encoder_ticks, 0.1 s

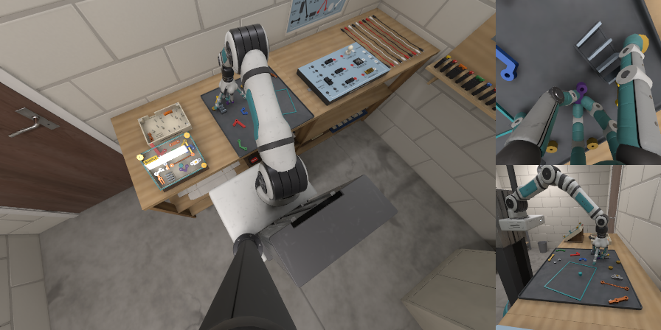R joints 13 58 75 5 46 -10, 690 -125 20, 1 6 -100, 99 -10 1, 8, tips 0 -9 146, 99 -32 140, 7 10 147, -9 11 146, -100 -33 140. Torso joints 765. Base. Camera -9 157 825, 31 -19 -93, -51 -86 0
2193,2713,2904,2107,2576,1929,8,0,-9,146,99,-32,140,7,10,147,-9,11,146,-100,-33,140,765,0,0,2048

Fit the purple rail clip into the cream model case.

2192,2708,2906,2108,2586,1929,0,0,8,134,100,-32,140,-4,-5,135,3,-2,136,-97,-32,142,764,0,0,2048
